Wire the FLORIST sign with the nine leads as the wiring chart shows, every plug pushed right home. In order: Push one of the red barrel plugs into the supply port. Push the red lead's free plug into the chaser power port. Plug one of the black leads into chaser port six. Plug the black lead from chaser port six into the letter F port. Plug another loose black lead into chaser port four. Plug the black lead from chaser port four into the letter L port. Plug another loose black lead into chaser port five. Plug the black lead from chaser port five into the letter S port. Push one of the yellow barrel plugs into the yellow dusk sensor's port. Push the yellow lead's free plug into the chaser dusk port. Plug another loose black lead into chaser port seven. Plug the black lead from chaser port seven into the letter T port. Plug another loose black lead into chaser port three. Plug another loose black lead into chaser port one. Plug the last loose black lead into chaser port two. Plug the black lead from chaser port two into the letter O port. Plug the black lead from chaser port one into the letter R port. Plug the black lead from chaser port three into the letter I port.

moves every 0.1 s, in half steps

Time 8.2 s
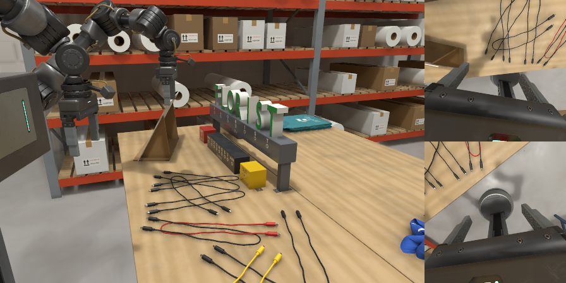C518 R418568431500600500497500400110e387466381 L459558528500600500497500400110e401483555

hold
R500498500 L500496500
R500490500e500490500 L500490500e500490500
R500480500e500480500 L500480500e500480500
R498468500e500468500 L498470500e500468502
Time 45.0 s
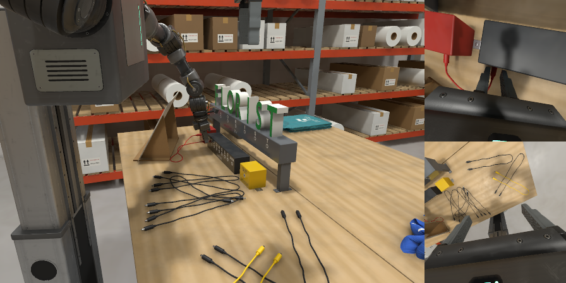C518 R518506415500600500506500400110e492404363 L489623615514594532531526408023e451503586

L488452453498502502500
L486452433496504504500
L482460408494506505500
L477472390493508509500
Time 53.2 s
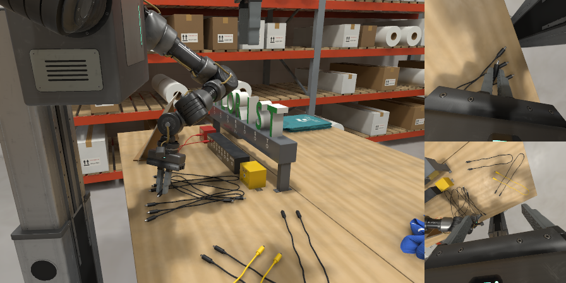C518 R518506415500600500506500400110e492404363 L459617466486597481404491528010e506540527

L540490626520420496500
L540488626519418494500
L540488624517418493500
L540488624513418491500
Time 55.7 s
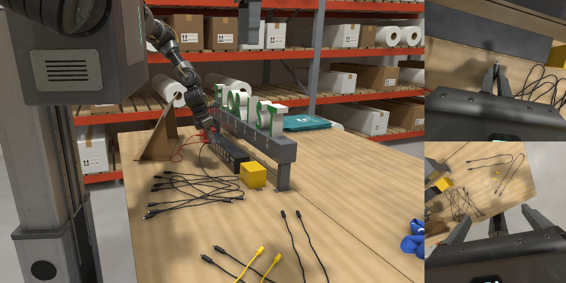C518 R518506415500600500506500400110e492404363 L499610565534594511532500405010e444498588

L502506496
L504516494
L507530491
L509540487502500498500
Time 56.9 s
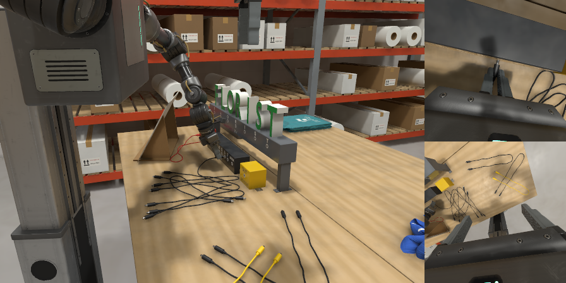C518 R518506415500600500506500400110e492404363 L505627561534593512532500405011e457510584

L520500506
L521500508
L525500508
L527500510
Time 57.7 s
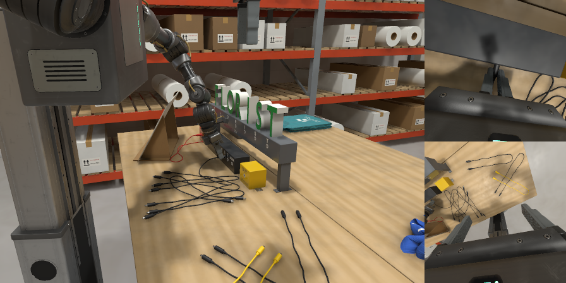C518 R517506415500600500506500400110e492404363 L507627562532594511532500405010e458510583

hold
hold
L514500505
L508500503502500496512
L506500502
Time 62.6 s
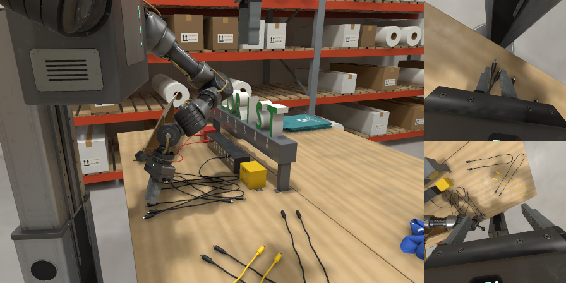C518 R518506415500600500506500400110e492404363 L449623458470593479442500581022e502546526

L487522489
L481536484502498498500
L481542482500498498500
L485542487500498498500
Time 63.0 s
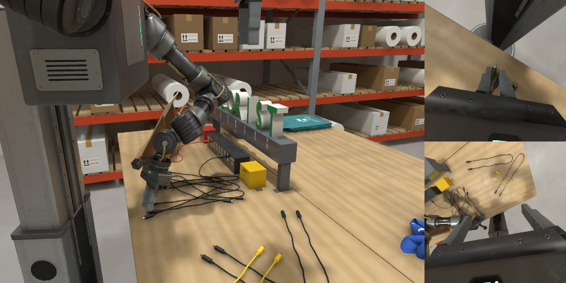C518 R518506415500600500506500400110e492404363 L446629456471593479441500581018e498551524

L493536493500498500500
L500526500
L508520505
L511510507
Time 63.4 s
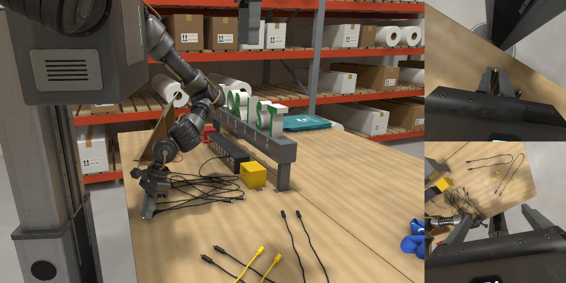C518 R518506415500600500506500400110e492404363 L446635455471593479440500580018e494554525

L513504509
L513500509
L511500509
hold
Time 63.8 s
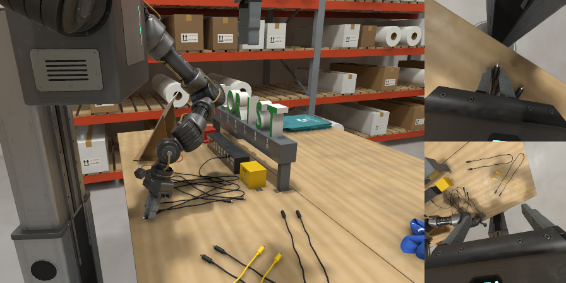C518 R518506415500600500506500400110e492404363 L448635457471593479440500580018e495552527

hold
hold
L500500500500500500481
hold
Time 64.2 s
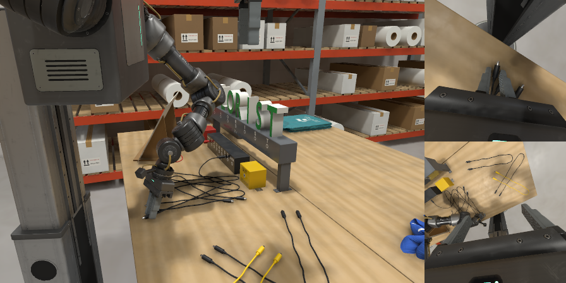C518 R518506415500600500506500400110e492404363 L449635457471593479440500580018e495552527

hold
hold
hold
hold
hold
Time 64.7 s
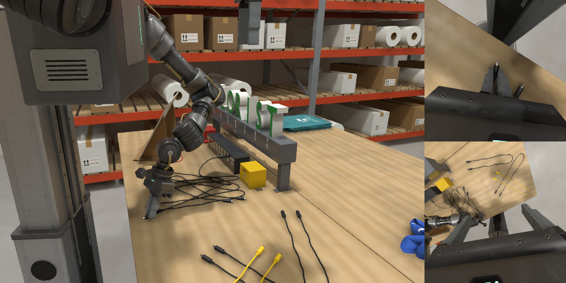C518 R518506415500600500506500400110e492404363 L449635457471593479440500580010e495552527

hold
L500494500
L500486500
L500470500
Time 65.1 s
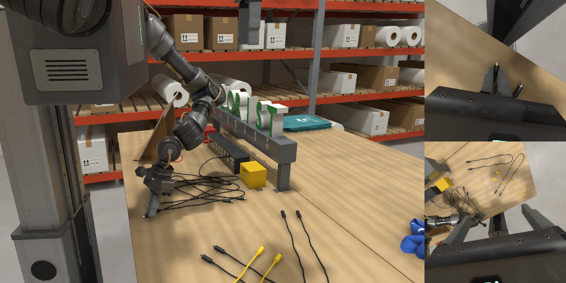C518 R518506415500600500506500400110e492404363 L449634457471593479440500580010e495552527

L502454500e527480492
L507442509502496498500e532472501
L518438524502490498500e531460517
L536446545504480498500
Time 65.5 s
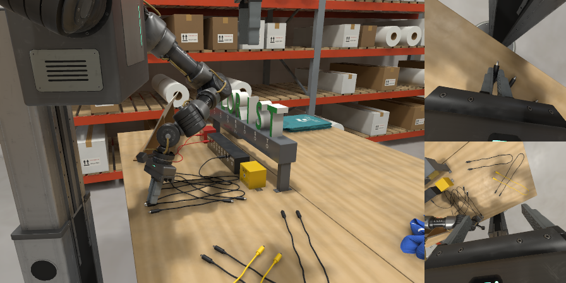C518 R518506415500600500506500400110e492404363 L451622460474594478437500577010e500547528

L553460565504472496500
L567474584504462494500
L576486597504456494500
L582492603502452494500
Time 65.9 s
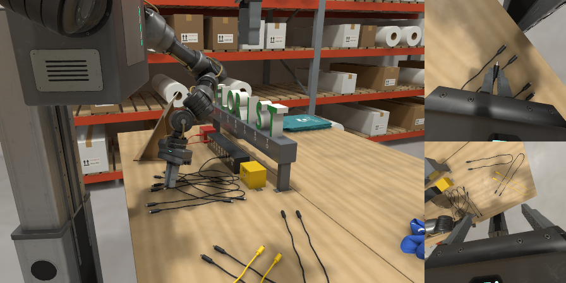C518 R518506415500600500506500400110e492404363 L463618474481595476421500561010e496535548

L584492603502452494500
L586492601500452494500
L584492601500452494500e427430586
L580490603500450496500
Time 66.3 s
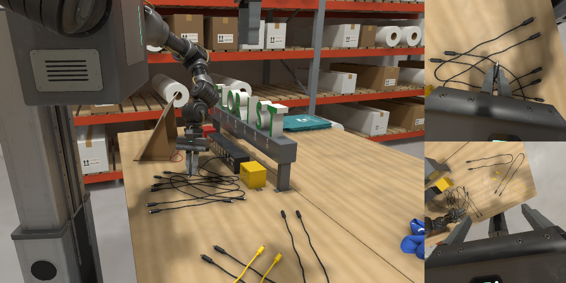C518 R518506415500600500506500400110e492404363 L481616497495596472404503528010e481521570

L571486606500446498500
L557482611500440500500
L542478618502434500500
L528474625502428502500
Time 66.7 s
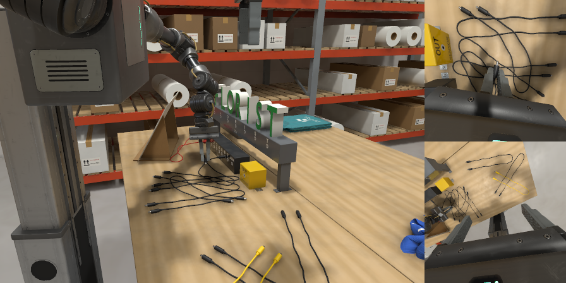C518 R518506415500600500506500400110e492404363 L492612520506596473401503486010e466509581

L516472628502424502500
L511470629502420502500
L509470629500420502500
L512468627498420502500
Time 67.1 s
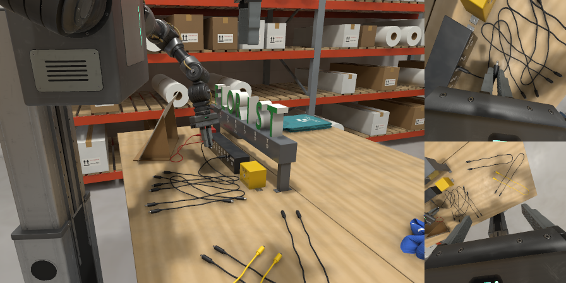C518 R518506415500600500506500400110e492404363 L494606546518596480422501437010e447498588

L512468627494420500500
L511468629492420497500
L509468631492424497500
L507468631494430496500
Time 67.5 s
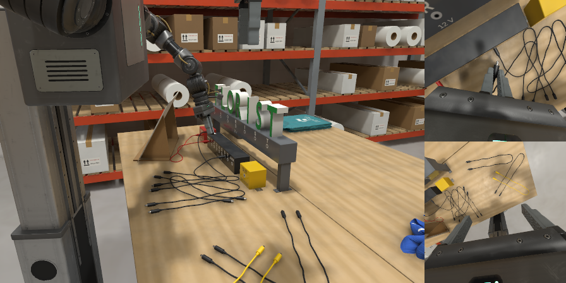C518 R518506415500600500506500400110e492404363 L496600572528595487466497406010e435490589

L503466631498440496500
L499464630506452499500
Re500500502 L495464630512460499500e472488498
L491462630516468501500e478494498
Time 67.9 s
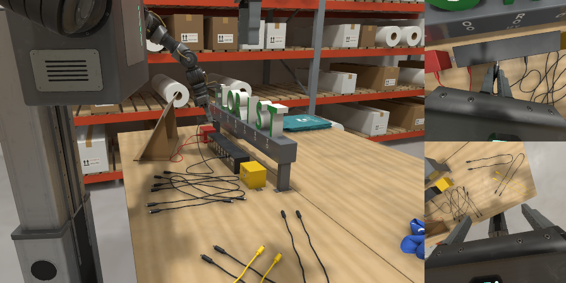C518 R518506415500600500506500400110e491404363 L496593598532595501498502400010e428486589

L489462632518472501500
L487460633520474502500
L489460634522474500500
L489462632522474500500
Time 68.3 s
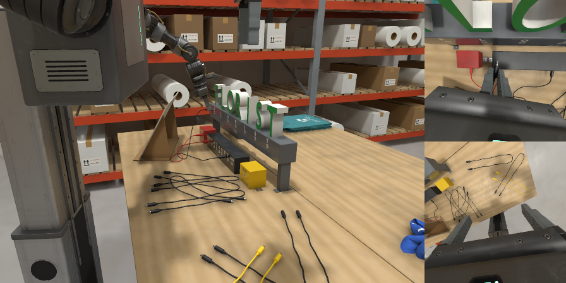C518 R518506415500600500506500400110e491404363 L493585624529594519516514402010e426485589

L489464628520476500500
L490472620518480497500
L491480610514484497500
L493492590510488499500
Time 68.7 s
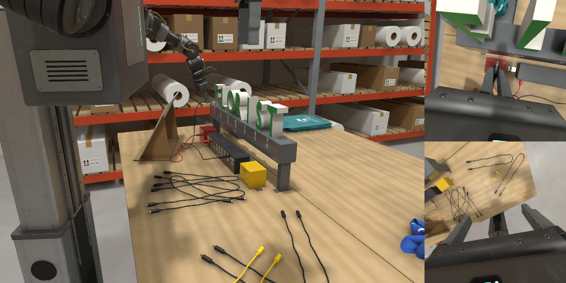C518 R518506415500600500506500400110e491404363 L491580647527591532529524407010e430486589

L494500568
L498506544504498500500
L498506526
L499504512
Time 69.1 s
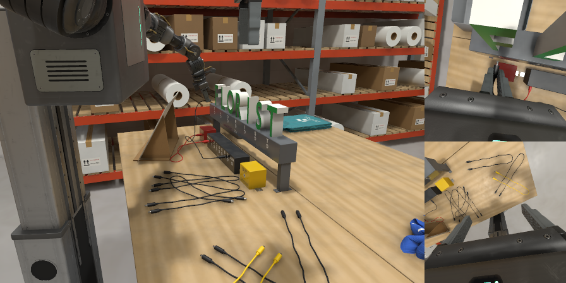C518 R518506415500600500506500400110e491404363 L491581655527590534531525408010e435489589

hold
hold
hold
hold
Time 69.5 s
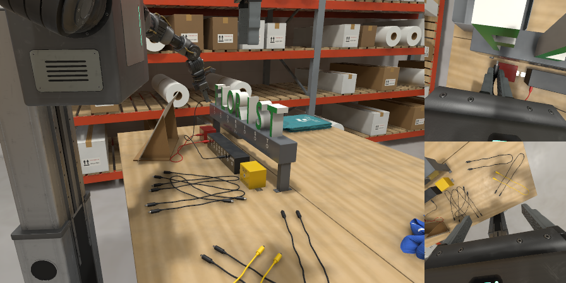C518 R518506415500600500506500400110e491404363 L490581655527590534531526408010e436490589

hold
hold
hold
hold
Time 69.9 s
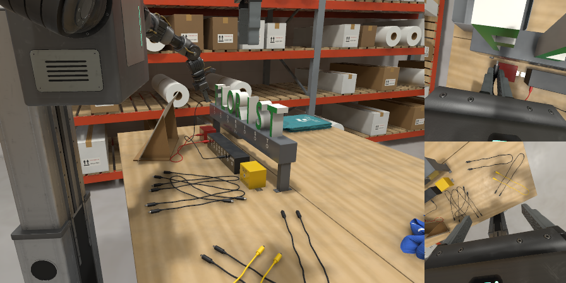C518 R518506415500600500506500400110e491404363 L490581655527590534531526408010e436490589

hold
hold
hold
hold
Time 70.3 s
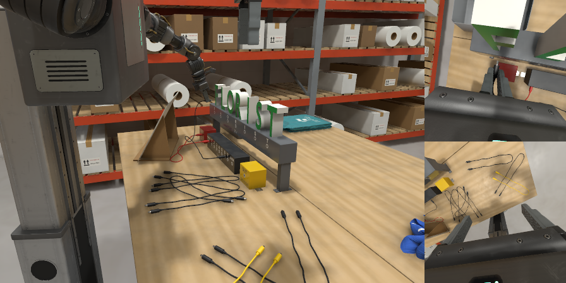C518 R518506415500600500506500400110e491404363 L490581655527590534531526408010e436490589

L500508500
L500518498
L502532498
L504542498
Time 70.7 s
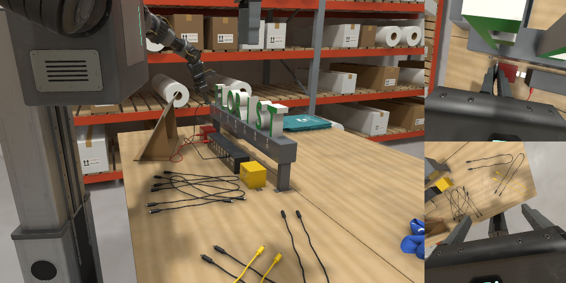C518 R518506415500600500506500400110e491404363 L491585655527590534531526408010e437491589

L504552498
L506554499500498500500
L508548501
L510538501
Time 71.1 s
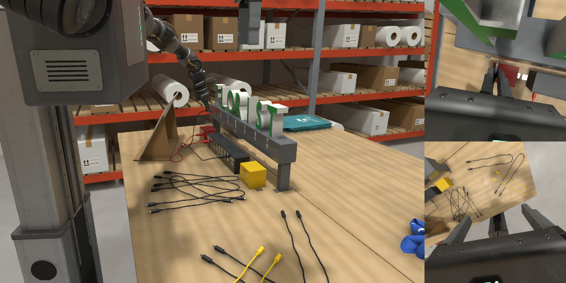C518 R518506415500600500506500400110e491404363 L492595655526590534531525409010e443497588

L512524503
L512514503
L516504505
L518500505
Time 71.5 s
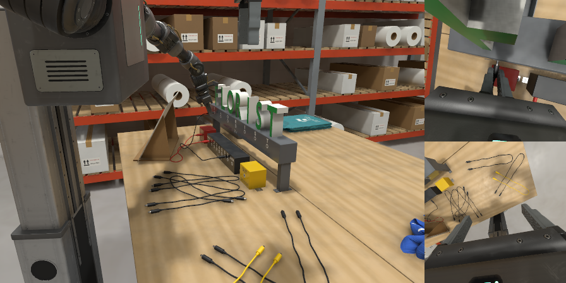C518 R518506415500600500506500400110e491404363 L494598656526590534532526409010e447500587

L522500506
L524500506
L525500508e526506496
L527500508502500498500
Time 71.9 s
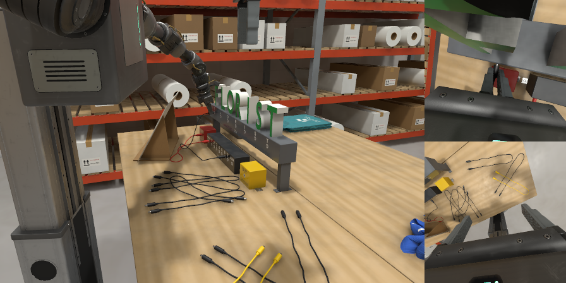C518 R517506415500600500506500400110e491404363 L495598657525591534531525409010e451502587

L529500508
R506502500 L526502506
hold
hold
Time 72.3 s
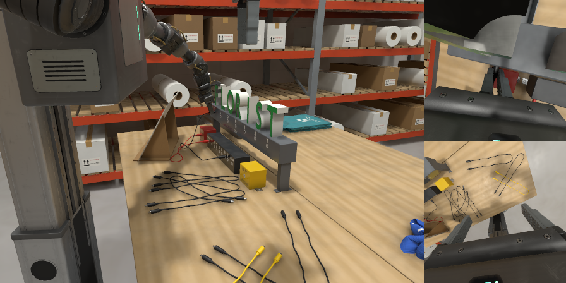C518 R517506414500600500506500400110e492404363 L496598657523591534532526409010e454502586

hold
hold
L516502503
L508502501502502494512
L506502500
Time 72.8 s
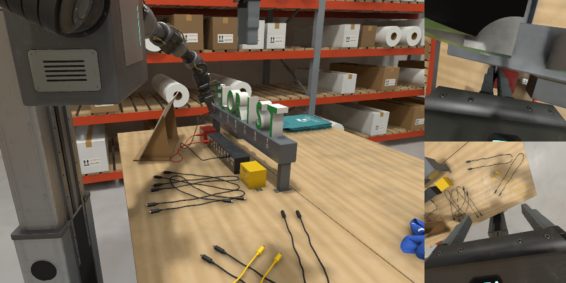C518 R517506415500600500506500400110e491404362 L496598657524591534532526409010e452502587

R504500502 L506502500
hold
R500500502 L494498501500500498500
hold
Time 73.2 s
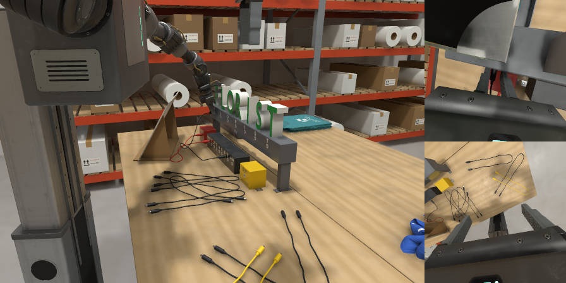C518 R518506415500600500506500400110e491404363 L498598657526590535531526409022e452501587

L494498501
hold
R500500498 L502500498
hold
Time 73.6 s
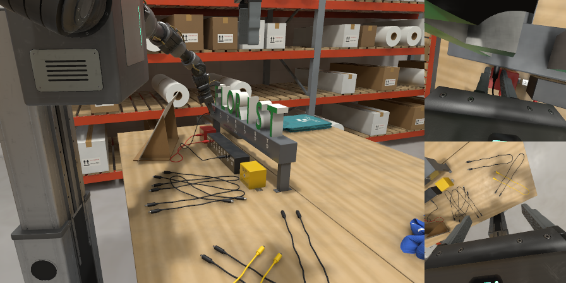C518 R518506415500600500506500400110e492404363 L496598657526590535532526409022e451501587

L504496496
L500490496
L495480490
L490466481
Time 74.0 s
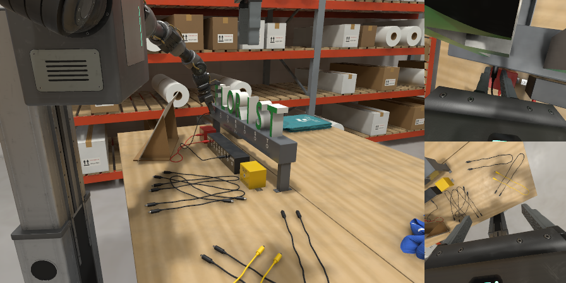C518 R518506415500600500506500400110e492404363 L496597656526590535532526409022e449499587

L485452465500504500500
L482438448500510498500
L484430428500522496500
L487424413503536492500
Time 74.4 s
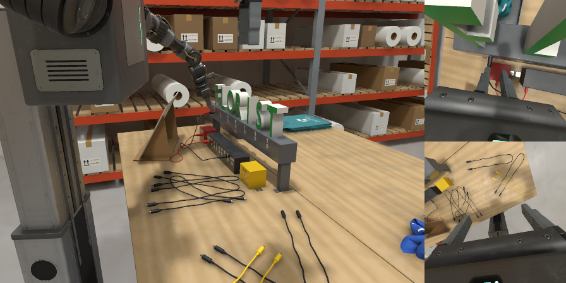C518 R518506415500600500506500400110e492404363 L494587649528590534528526408022e434489589

L492424399505548490500
L499424392507558489500
R500500498 L509432386511564489500e411466481
L516448383517568493500
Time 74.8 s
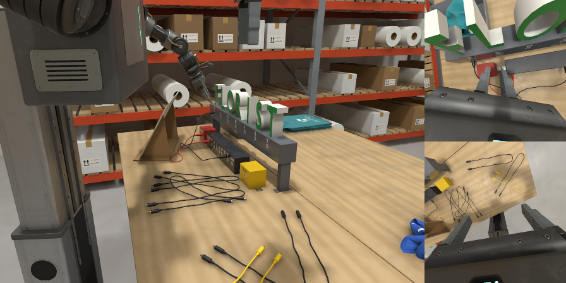C518 R518506415500600500506500400110e492404363 L493571627545586525493531405022e413479586

L524468378522570502500
L532486376527574508500
L540498375531578513500
L542508375531582515500
